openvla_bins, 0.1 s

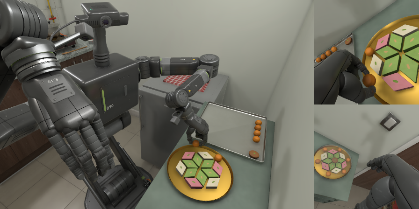R -126 75 338, -2 82 57, 75 39 -53, 96, tips 15 -12 123, 21 106 124, 4 106 125, -13 107 122, -28 104 102. L 169 166 818, -2 82 57, -95 -19 24, 15, tips 15 -26 124, 15 -67 125, 6 -43 67, -10 -41 60, -22 -40 54. Base. Camera 655, 2 -82 -57

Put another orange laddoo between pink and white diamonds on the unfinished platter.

128 128 128 128 128 128 255 128 128 128 128 128 128 128 128 128 128 128 128 128 128 128 128 131 130 128 129 129 0 128 128 128 128 128 128 128 128 128 128 128 128 128 128 128 128 128 128
